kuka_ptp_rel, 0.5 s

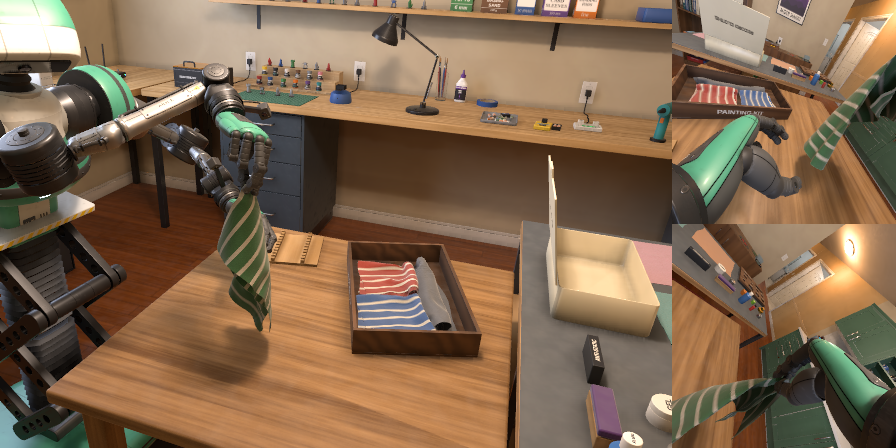R joints 101 -2 -71 64 20 -110 56, 636 -14 1101, 16 -45 -88, 91 -28 31, 0, tips 15 39 124, 24 52 126, 6 53 125, -10 43 55, -22 42 51. L joints 19 59 -30 123 26 -32 100, 525 134 885, 31 -78 -54, -93 -36 -2, 60, tips 15 -10 124, 24 -84 125, 6 -85 125, -10 -40 66, -22 -39 60. Torso joints 215. Base. Camera 1109 -728 1425, -36 84 -42, 91 41 4

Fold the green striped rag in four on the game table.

R: PTP_REL {A1 3.67, A2 -2.34, A3 -5.26, A4 -9.82, A5 4.84, A6 1.83, A7 3.36}
R: GRIP(0.5)
L: PTP_REL {A1 -6.86, A2 -23.92, A3 2.60, A4 -4.77, A5 -25.43, A6 -2.21, A7 9.29}
SET_torso({t1 1.8})
